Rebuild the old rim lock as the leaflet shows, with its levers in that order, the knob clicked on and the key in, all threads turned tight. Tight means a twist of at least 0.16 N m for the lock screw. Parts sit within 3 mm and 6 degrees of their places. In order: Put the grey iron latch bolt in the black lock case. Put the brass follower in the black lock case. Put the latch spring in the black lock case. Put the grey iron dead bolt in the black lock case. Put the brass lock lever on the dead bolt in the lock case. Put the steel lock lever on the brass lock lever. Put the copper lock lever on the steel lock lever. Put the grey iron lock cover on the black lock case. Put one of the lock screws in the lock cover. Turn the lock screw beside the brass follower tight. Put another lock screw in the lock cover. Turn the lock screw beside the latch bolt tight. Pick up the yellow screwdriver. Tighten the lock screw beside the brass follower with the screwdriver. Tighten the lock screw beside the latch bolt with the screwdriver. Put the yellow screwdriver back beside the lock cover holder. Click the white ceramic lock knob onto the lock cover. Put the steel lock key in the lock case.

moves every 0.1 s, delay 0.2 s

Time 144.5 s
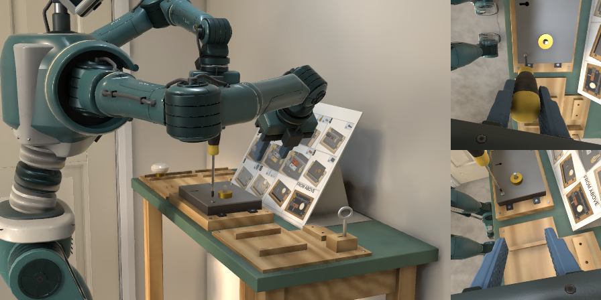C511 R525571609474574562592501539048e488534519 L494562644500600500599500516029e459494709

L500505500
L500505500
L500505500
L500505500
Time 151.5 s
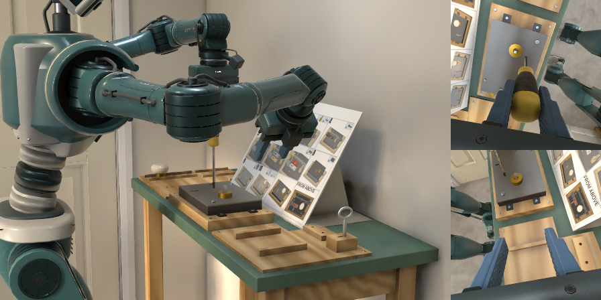C511 R525571609474574562592501539048e488534519 L494559658501600499421500439029e459511725

L499499521500445501500
L499499521500446501500
L499499521500447500500
L498500522500446500500
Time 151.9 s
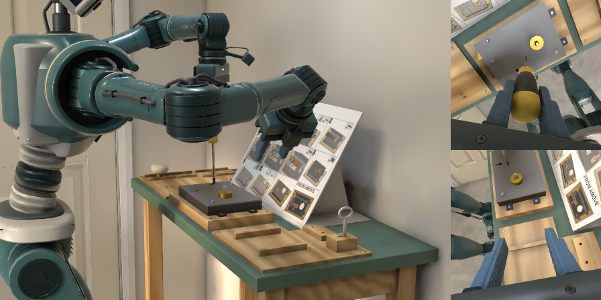C511 R525571609474574562592501539048e488534519 L493558668501600499497499400029e453508731

L498500522500445501500e484490512
L498501521500445501500e485491511
L499501520500446501500e485491510
L499502520500446501500
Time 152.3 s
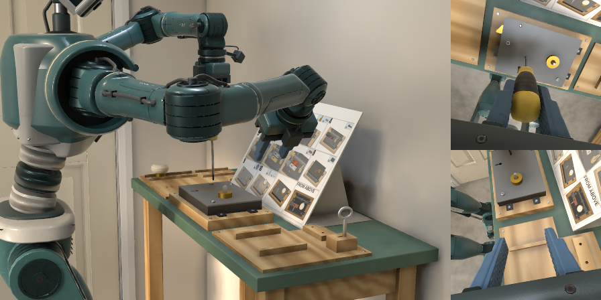C511 R525571609474574562592501539048e488534519 L493558676501600499561499421029e447504736

L499502519499445501500
L499502517500445501500
L499503515500447501500
L500505512500452501500
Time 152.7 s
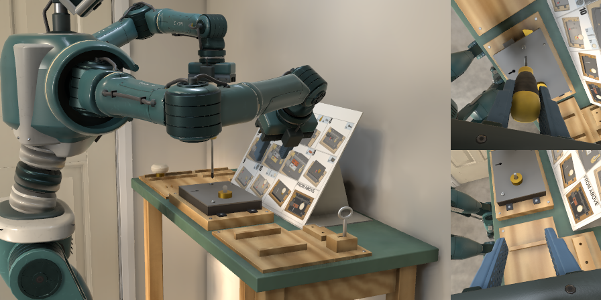C511 R525571609474574562592501539048e488534519 L493560684501600499600499496029e441502740

L500506508499460501500
L500504503500476500500
L499502501500491500500
L500500500
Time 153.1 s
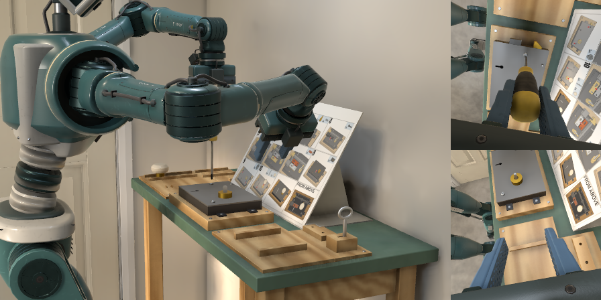C511 R525571609474574562592501539048e488534519 L493562687501600499591500542029e439500741

hold
L500499500500500500500
L499500499
L499501499
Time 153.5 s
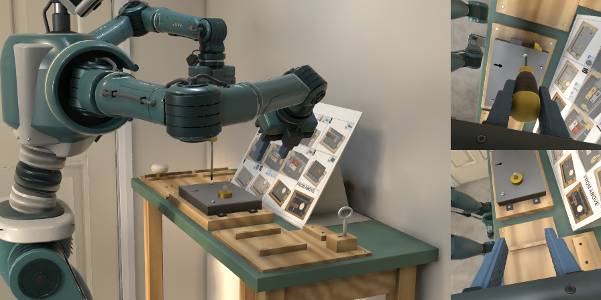C511 R525571609474574562592501539048e488534519 L493562687501600498591500542029e439500741

L500503500
L500505500
L500505500
L500505500
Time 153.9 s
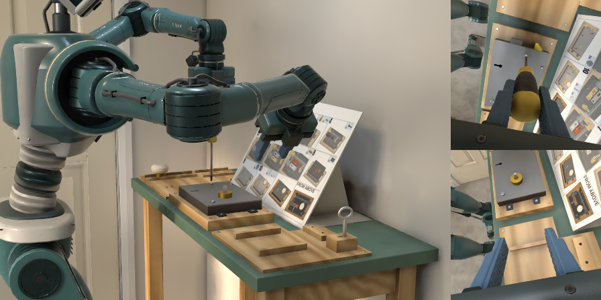C511 R525571609474574562592501539048e488534519 L492563687501600498591500542029e439501741

L500505500
L500505500
L500500500
hold
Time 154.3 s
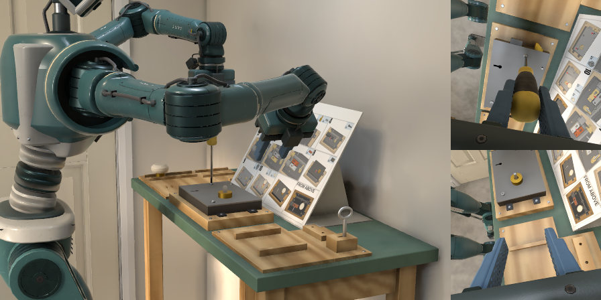C511 R525571609474574562592500539048e488534519 L492564687501600498591500542029e439501741

hold
hold
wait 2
L500502500500518500500
L501503501500537500500
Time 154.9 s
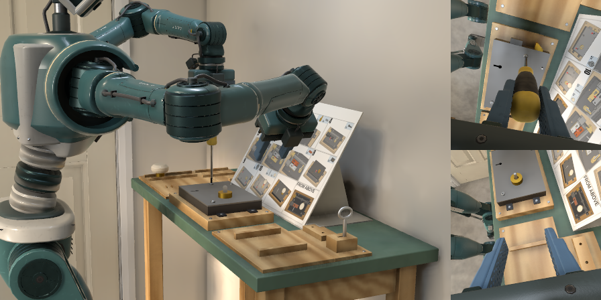C511 R525571609474574562592501539048e488534519 L492564687501600498591500542029e439501741

L501504501500547500500
L501504501500548500500
L501504500500548500500
L501504500500545500500
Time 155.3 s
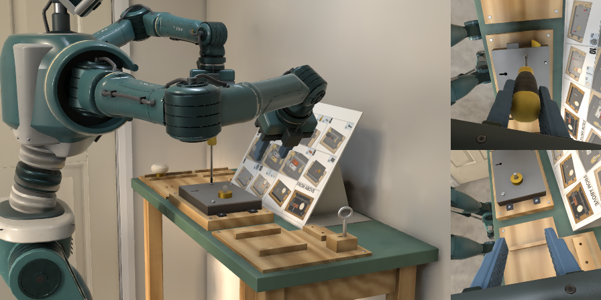C511 R525571609474574562592500539048e488534519 L493564687500600498600500493029e441505742

L501504500500535499500
L501503500500524499500
L501503500500518499500
L501503500500516500500
